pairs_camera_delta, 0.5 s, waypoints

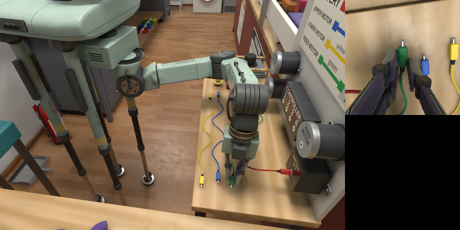R 173 170 628, 0 84 54, -96 -16 25, 13. Base. Camera 598, -4 -76 -65

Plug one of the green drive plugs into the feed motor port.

position x=-15 y=-29 z=-38 rotation rx=-1.0 ry=-16.1 rz=-13.2 grip=-13 | base forward=+0 left=+0 turn_left=+0.0
